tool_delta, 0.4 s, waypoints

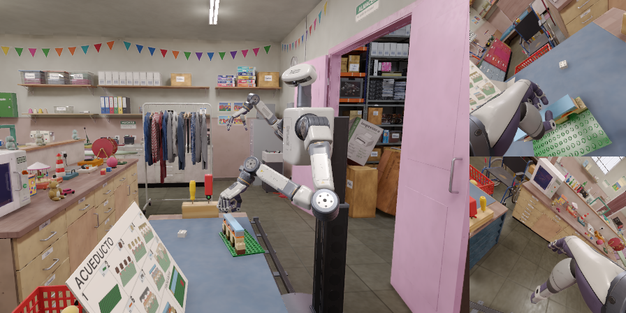R 18 70 1882, 0 100 0, -100 0 -7, 96, tips 15 -12 123, 21 106 124, 4 106 125, -13 107 122, -28 104 102. L -19 396 1152, 3 100 1, 96 -3 29, 5, tips 17 -33 106, 18 -62 108, 6 -44 74, -10 -40 66, -21 -39 59. Base. Camera 522, 0 13 99, 100 0 0

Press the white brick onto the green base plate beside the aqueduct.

R500499500 L500501500500500500512t501512512i498486513m499499516r500500500l500500500 B500500500
